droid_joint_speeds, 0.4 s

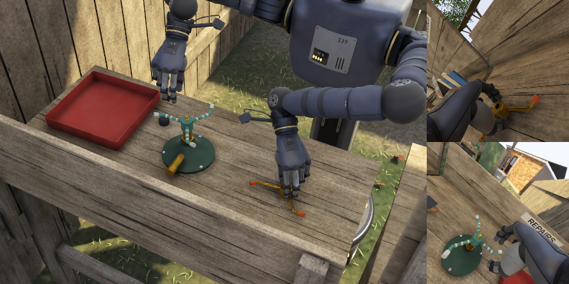R joints 120 74 -102 122 81 -61 38, 505 -267 181, 15 7 -99, 95 27 16, 42, tips 15 18 124, 24 75 126, 6 75 125, -10 40 66, -22 39 59. L joints 105 9 -116 110 -116 106 -37, 503 79 26, 20 19 -96, -69 -67 -28, 40, tips 15 -19 124, 24 -74 125, 6 -74 125, -10 -40 66, -22 -39 60. Torso joints 595. Camera 1260 359 980, -59 -39 -71, -56 83 1

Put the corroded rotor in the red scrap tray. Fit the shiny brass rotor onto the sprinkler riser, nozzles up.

[-0.20, -0.15, -0.18, -0.15, 0.26, 0.77, -0.82, 0.56, 0.000, 0.000, 0.000, 0.000, 0.000, 0.000, 0.000, 0.000, 0.000, 0.000, 0.000, 0.000, 0.000, 0.000, 0.000, 0.01, 0.00, 0.01, 0.00, 0.01, 0.01, -0.01, 0.58, 0.000, 0.000, 0.000, 0.000, 0.000, 0.000, 0.000, 0.000, 0.000, 0.000, 0.000, 0.000, 0.000, 0.000, 0.000, -0.005]
